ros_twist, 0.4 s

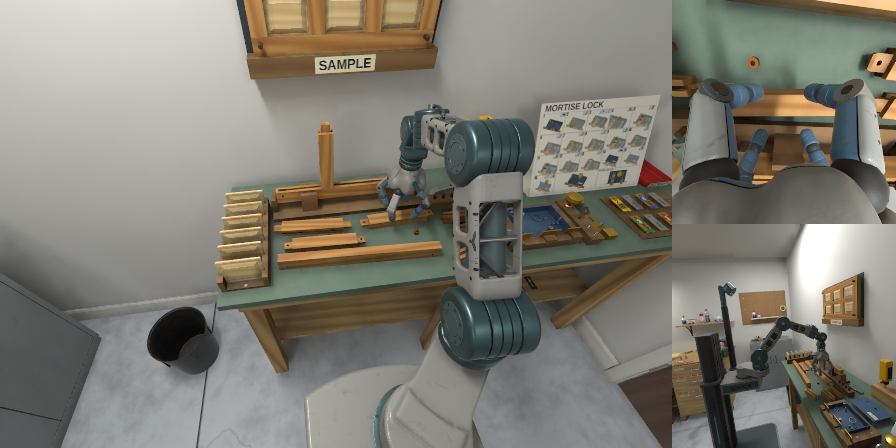R 615 -136 16, 0 1 -100, 67 74 1, 77, tips 0 -48 157, 48 0 158, 0 48 157, -48 0 158. Base. Head -9 49. Camera 18 152 655, 65 -10 -75, -15 -99 0

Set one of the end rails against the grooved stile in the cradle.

twist: {linear: {x: 0.005, y: 0.001, z: -0.018}, angular: {x: 0.00, y: 0.00, z: 0.00}}
gripper: {position: 0.077}
thumb: {thumb_x: 0.000, thumb_y: 0.000, thumb_z: 0.000}
index: {index_x: 0.000, index_y: 0.000, index_z: 0.000}
middle: {middle_x: 0.000, middle_y: 0.000, middle_z: 0.000}
ring: {ring_x: 0.000, ring_y: 0.000, ring_z: 0.000}
cmd_vel: {linear: {x: 0.000, y: 0.000}, angular: {z: 0.000}}
head: {pan: 0.00, tilt: 0.00}
